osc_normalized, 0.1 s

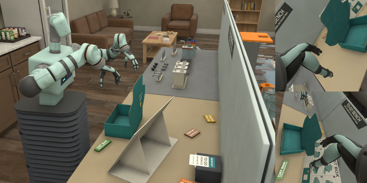R 443 -279 366, 0 0 -100, 79 61 0, 67, tips 13 -1 105, 18 79 106, 3 79 106. L 468 199 282, 0 0 -100, -86 50 0, 70, tips 12 2 105, 18 -81 105, 4 -81 105. Base. Camera 751 -1463 878, -13 90 -41, 99 14 -1

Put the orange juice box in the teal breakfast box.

[0.002, -0.001, -0.001, 0.000, 0.000, 0.000, -0.67, 0.000, 0.000, 0.000, 0.000, 0.000, 0.000, 0.000, 0.000, 0.000, 0.000, 0.000, 0.000, 0.000, 0.000, 0.000, -0.72, 0.000, 0.000, 0.000, 0.000, 0.000, 0.000, 0.000, 0.000, 0.000, -0.018, -0.182, 0.030]
